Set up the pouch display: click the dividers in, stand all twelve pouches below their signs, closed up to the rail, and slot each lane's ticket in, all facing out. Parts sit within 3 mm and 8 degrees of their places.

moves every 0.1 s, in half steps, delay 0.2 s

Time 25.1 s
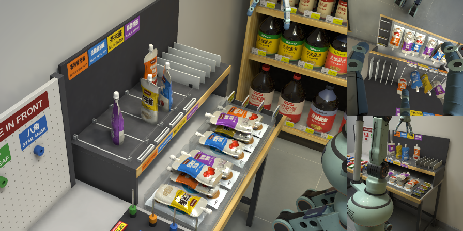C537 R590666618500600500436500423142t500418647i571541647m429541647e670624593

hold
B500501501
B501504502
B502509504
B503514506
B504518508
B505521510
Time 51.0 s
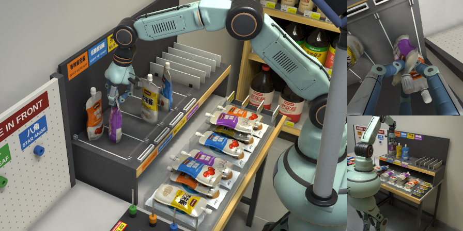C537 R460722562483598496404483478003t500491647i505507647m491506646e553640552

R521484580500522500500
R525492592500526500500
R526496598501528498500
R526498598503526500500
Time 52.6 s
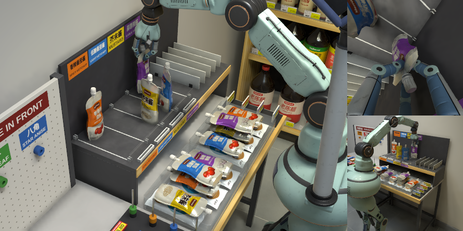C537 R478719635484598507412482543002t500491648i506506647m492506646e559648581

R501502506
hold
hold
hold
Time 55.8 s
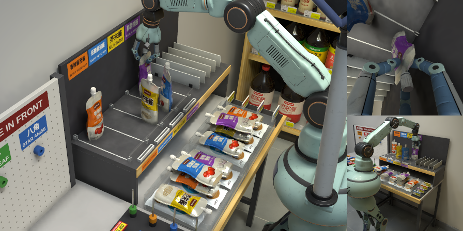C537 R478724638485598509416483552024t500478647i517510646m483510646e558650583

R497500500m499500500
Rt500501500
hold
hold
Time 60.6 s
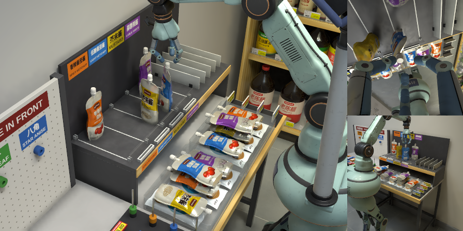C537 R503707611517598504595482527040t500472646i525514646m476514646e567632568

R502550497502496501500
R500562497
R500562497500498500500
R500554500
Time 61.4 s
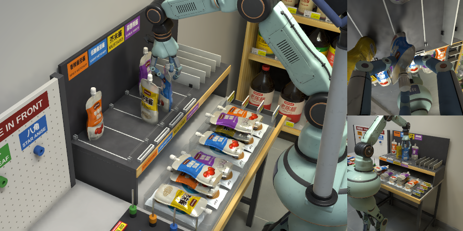C537 R503724611517598505594482529040t500472646i525514646m476514646e565635570

Rt500504500i496498500m504498500
hold
Rt500504500i496498500m504498500
Rt500504500i496498500m504498500
Rt500504500i496498500m504498500
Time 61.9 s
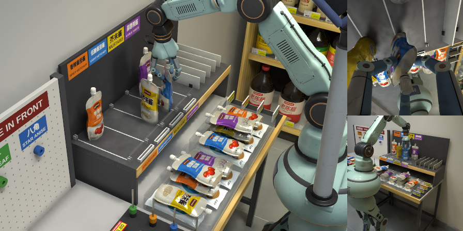C537 R503725611517598505594483529035t500475646i522513646m478512646e565635570

Rt500504500i496497500m504498500
Rt500504500i496497500m504498500
Rt500504500i496497500m504498500
Rt500505500i496497500m504497500
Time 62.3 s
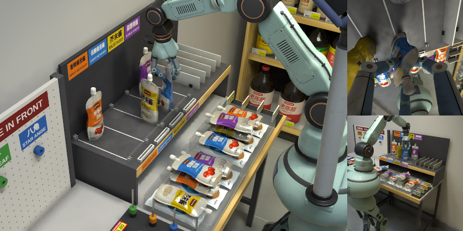C537 R503724611517598505594483529025t500479646i518511647m482510646e565635570

Rt500505500i495497500m505497500
Rt500506500i494497500m505497500
Rt500506499i494497499m506497499
Rt500507499i493496499m507496499
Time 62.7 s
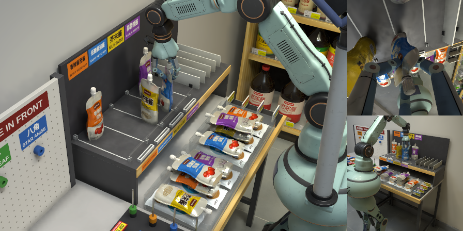C537 R503724611517598505594483529019t500483647i515509648m485509647e565635570

Rt500507499i492496499m507496499
Rt500505499i494497498m505497498
Rt500507497i491495495m509495495
Rt500510495i487492492m514492492
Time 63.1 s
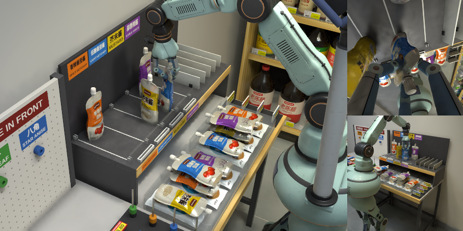C537 R503724611517598505594483529013t500487648i513507649m487507649e565635570

Rt500510495i487492493
Rm512493494
hold
R498500499
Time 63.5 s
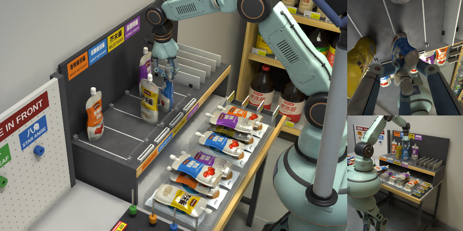C537 R503725611517598505594483529005t500489647i509505647m491505647e565635570

hold
R497500500
hold
R498500499
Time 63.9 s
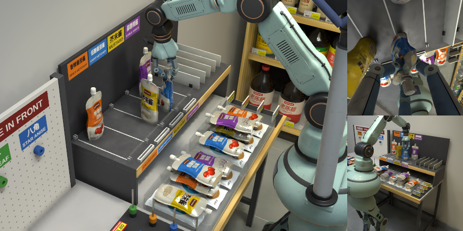C537 R502725611517598505594483529005t500489647i509505647m491505647e564635570

hold
Ri489494494
hold
hold
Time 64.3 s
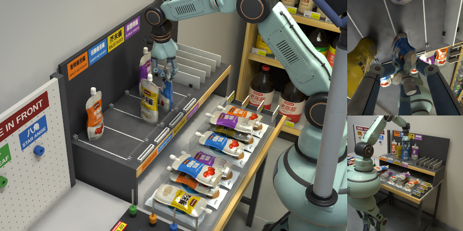C537 R502725610517598505594483529005t500490647i509505648m491505647e564635570

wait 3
R498490499
R497482500500498500500
R493478500500492500500
R488478499500484500500
R480474498500476500500
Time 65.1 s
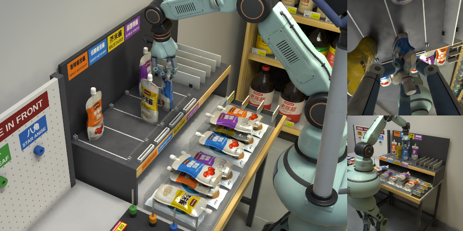C537 R502723610517598505594483530005t500490647i509505648m491505647e564635569

R472476497500468500500
R465484497500458500500
R461494496500452500500
R459498495500450500500
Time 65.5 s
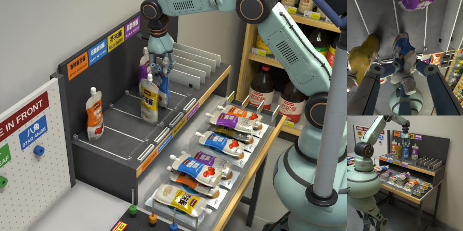C537 R498719610516598507589483542005t500490647i509505648m491505647e563636569

R456498496500448500500
R456498496502446501500
R458498497500448503500
R459498495499448502500
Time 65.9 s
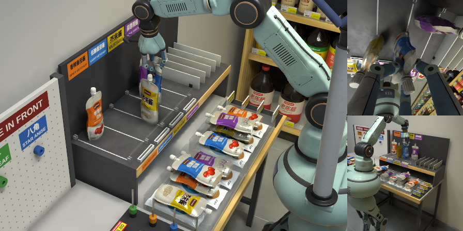C537 R489717609512598513565482574004t500490647i509505648m493505647e559639568

R458498497500448500500
R459500495500448500500
R460498491500446500500
R462498488500448500500
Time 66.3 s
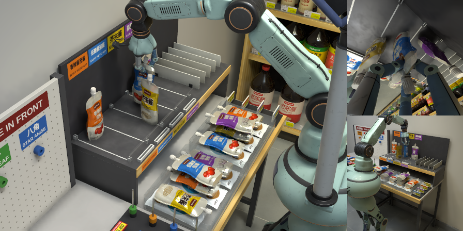C537 R479718609506598516532483593003t500490647i509506648m495506646e555643567

R463498483499448502500
R466500478499448502500
R469498475502448501500
R470496473502448501500
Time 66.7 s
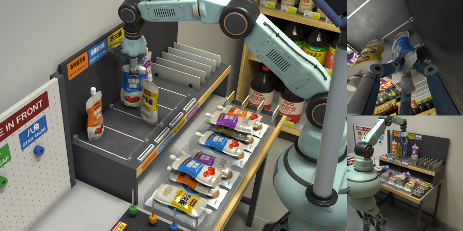C537 R471718606499599517493483598003t500489647i508506648m495506646e552647566

R471496472499448502500
R469498471499448502500
R469498471500448500500
R472500470500450500500
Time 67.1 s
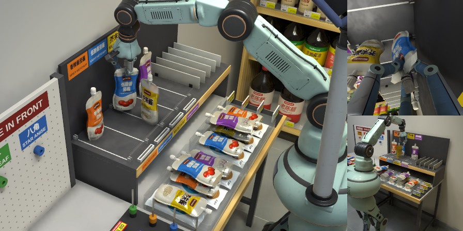C537 R464718600492598515455483588003t500489647i508506647m495505646e551647564

R474500471500452500500
R476500475500458500500
R480504480499466502500
R485506487499474502500
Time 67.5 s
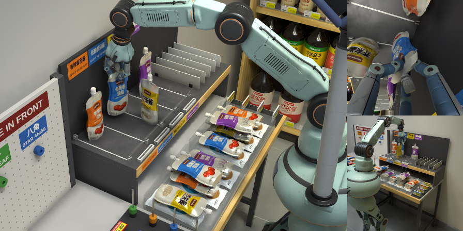C537 R457718593487598512426482565002t500489647i507506647m495505646e548650562

R490506490500480500500
R493506493500488500500
R496504495500494500500
hold
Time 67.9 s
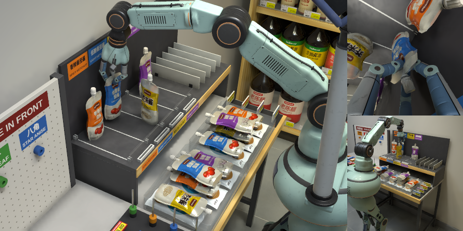C537 R454719590485598508414482548002t500489647i507506647m495505646e546652562

hold
R502500501
hold
R500498500
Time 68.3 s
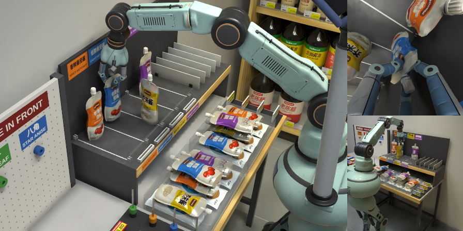C537 R453720589484598508413482545002t500489647i507506647m496505646e546653562

hold
hold
hold
hold
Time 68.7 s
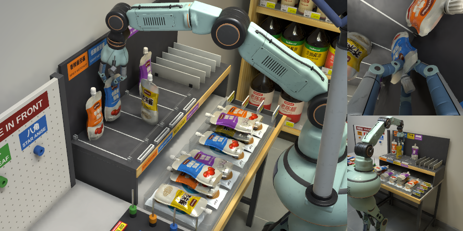C537 R453720589484598508413482545002t500489647i507506647m496505645e546653562

hold
hold
hold
hold
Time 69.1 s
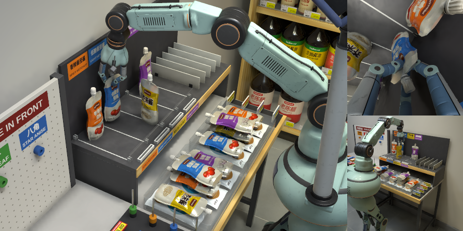C537 R453720589484598508413482545002t500489647i507506647m496505645e546653562

hold
hold
hold
hold
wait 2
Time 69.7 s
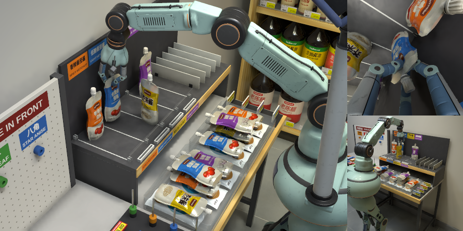C537 R453720589484598508413482546002t500488647i507506647m496505645e546653562

R502498501500496500500
R503500502500492500500
R504502505500488500500
R503504507500488500500
R504506505500490500500
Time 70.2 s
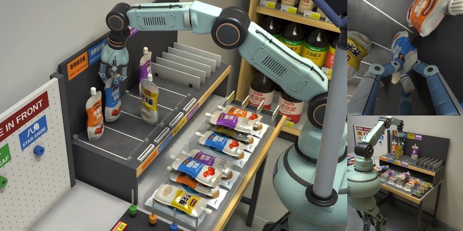C537 R453720590484598508411483543002t500488647i507506647m496505645e546653562

R503508502500494500500
R502508501
R500508500m505495497
R498504499t500503497i498497496m499498498
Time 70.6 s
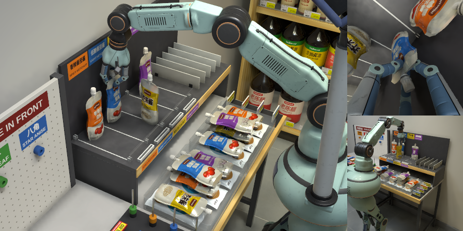C537 R454722591484598507409482537002t500488647i507506647m496505645e547652563

R497500498t500492499i509503499m488505501
R495498496t500485499i516508500m481509502
R495498496t500486499i516509500m481510502
R498500496m487507501
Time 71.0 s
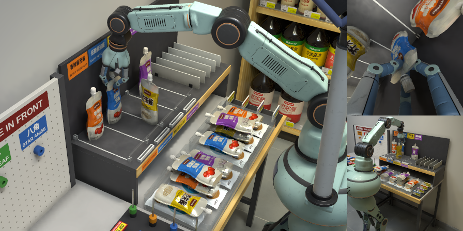C537 R453723591484598507408482536007t500485647i509506646m493505645e546653563

R498500496t500497500i505503500m495503500
R497500498
hold
hold
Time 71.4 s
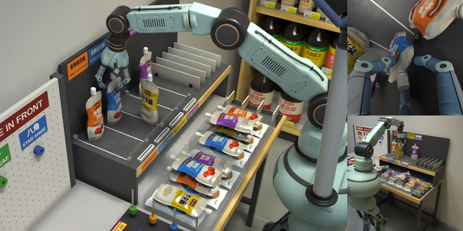C537 R453723590484598507409482536041t500471646i524514646m475514647e546654562

hold
hold
hold
hold
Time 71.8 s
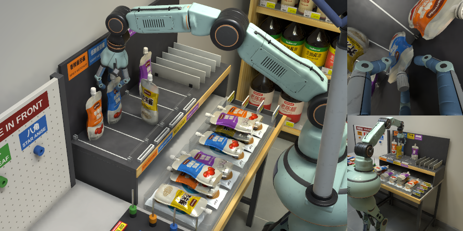C537 R452723590484598506408482536041t500472647i524514646m475514647e545654562

hold
hold
hold
R500496500
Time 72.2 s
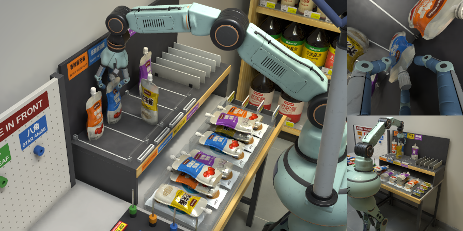C537 R452723590484598506408482536041t500472647i524514646m475514647e545654562

R500476500
R500454500
R500432500
R505426496
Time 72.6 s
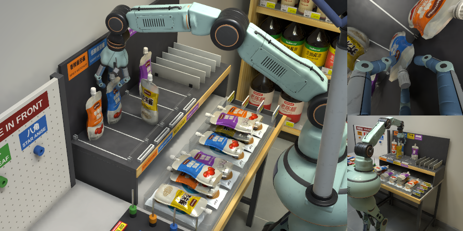C537 R452721590484598506408482536041t500472647i524514646m475514647e546654562

R534442480
R569470463
R595484450500506500500
R607494447498514499500
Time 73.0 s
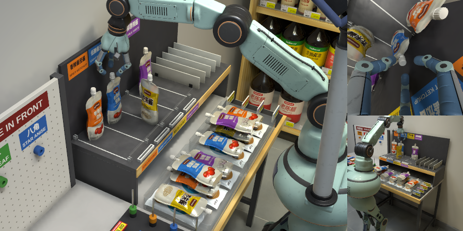C537 R455707588484598506409482536041t500472647i524514646m475514647e549648561

R586500466498532499500
R555502488500552497500
R529504504500564497500
R516504512500566497500
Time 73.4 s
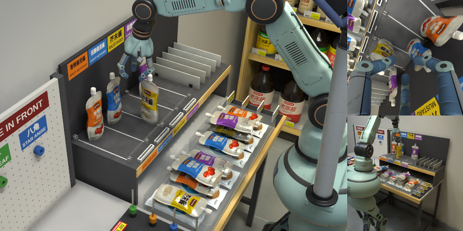C537 R475705579484598508414482547041t500472647i524514646m475514647e568627554

R511500515498566499500
R511500515500566500500
R511502515500564500500
R511502515500564500500
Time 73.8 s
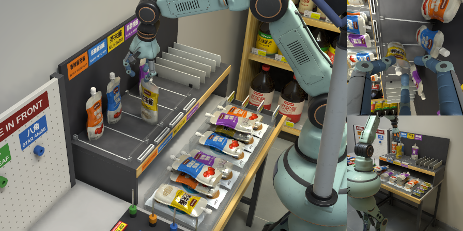C537 R480706581490599514446483582041t500472647i524514646m475514647e569626553

R511502515500566500500
R511502515500566500500
R511500515500566500500
R511502515501564498500
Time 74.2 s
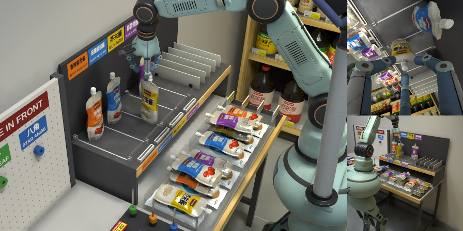C537 R483706584498599517490483598041t500472647i524514646m475514647e567628554

R511502515501562498500
R511500515500560500500
R509500511500550500500
R507500510500542500500
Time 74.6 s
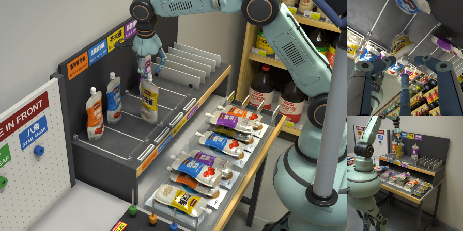C537 R486706588507598516537483591041t500472647i524514646m475514647e564631556

R505500506500528500500
R504502505500518500500
R502502501500510500500
R500500500
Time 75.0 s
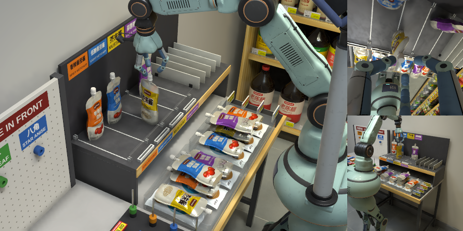C537 R487706590511599513564483575041t500472647i524514646m475514647e563632558

hold
hold
R502524501
R502550501500498500500
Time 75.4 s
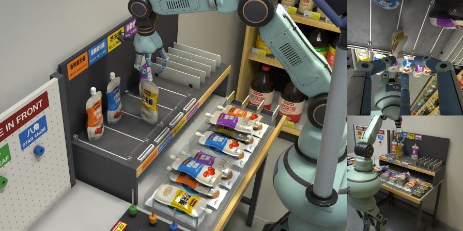C537 R488706590512599513567483572041t500472647i524514646m475514647e562632558

R502562501
R500562500
R500554500
R500544500
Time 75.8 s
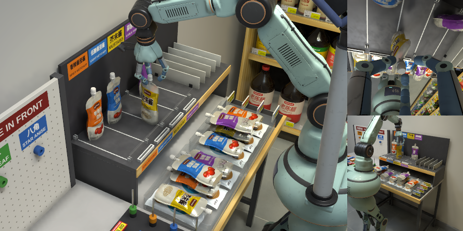C537 R488717590512598513566483573041t500472647i524514646m475514647e561634559

R500524500
hold
hold
Rt500505500i497498500m504497500
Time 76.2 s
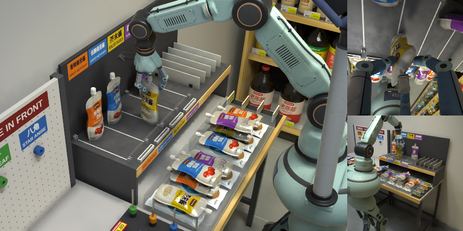C537 R488724590512598513566483573041t500472647i524514646m475514647e559636559

R500500500
Rt500505500i497498500m504497500
Rt500505500i497498500m504498500
Rt500505500i497498500m504498500
R498500499t500505500i497498500m504498500
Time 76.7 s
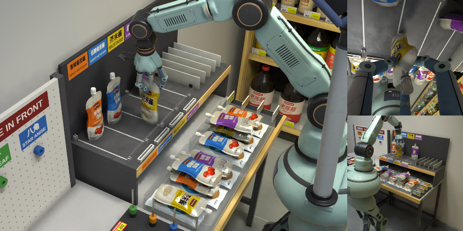C537 R488724590511599513566483573033t500476647i522513646m479512647e559636559

Rt500505500i496498500m505498500
Rt500505500i496498500m505497500
Rt500506500i496498500m505497500
Rt500506499i496497500m505497499
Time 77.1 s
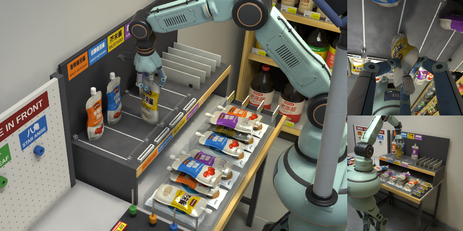C537 R487724590511599513566483573024t500482647i518511646m483510647e559636559

Rt500507499i496497500m506496499
Rt500507499i495497500m506496499
Rt500507499i494497499m506496499
Rt500507499i494496499m507496499
